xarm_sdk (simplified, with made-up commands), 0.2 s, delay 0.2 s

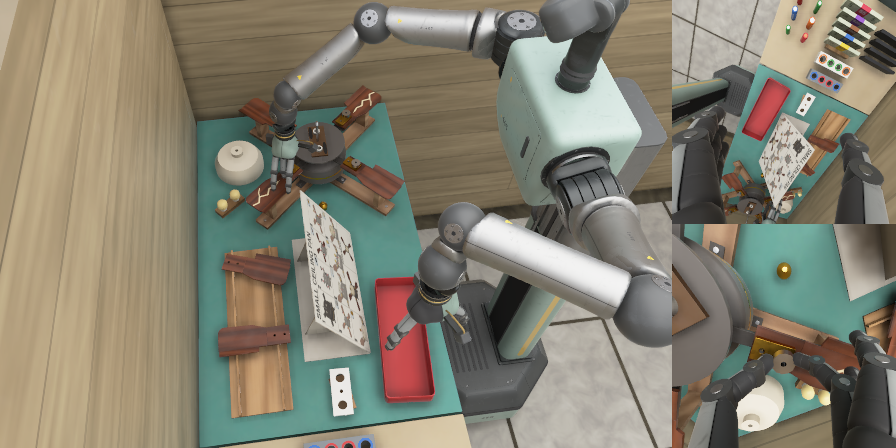R 635 -328 147, 2 5 -100, 34 94 6, 19, tips 0 -20 144, 23 79 144, 0 17 146, -23 79 144. L 406 382 499, 0 0 -100, 94 35 0, 126, tips 0 76 145, 23 -74 147, 0 -74 147, -23 -74 147. Base. Camera 632 834 1565, -7 -55 -83, -99 13 0
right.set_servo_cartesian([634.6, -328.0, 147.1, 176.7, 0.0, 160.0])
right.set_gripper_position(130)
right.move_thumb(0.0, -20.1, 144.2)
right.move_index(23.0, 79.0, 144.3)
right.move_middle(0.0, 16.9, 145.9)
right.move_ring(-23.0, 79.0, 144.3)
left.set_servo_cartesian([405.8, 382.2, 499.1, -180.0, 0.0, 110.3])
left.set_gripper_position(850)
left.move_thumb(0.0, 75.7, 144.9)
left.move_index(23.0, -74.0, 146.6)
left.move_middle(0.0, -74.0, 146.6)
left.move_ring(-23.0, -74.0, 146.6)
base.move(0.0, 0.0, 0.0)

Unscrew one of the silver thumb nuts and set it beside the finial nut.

right.set_servo_cartesian([639.4, -330.0, 148.5, 176.7, -0.4, 211.7])
right.set_gripper_position(29)
right.move_thumb(0.0, 2.8, 134.2)
right.move_index(23.0, 77.1, 145.2)
right.move_middle(0.0, -15.9, 127.9)
right.move_ring(-23.0, 77.1, 145.2)
left.set_servo_cartesian([406.7, 382.0, 498.9, -179.9, -0.1, 110.3])
base.move(0.1, 0.0, 0.0)
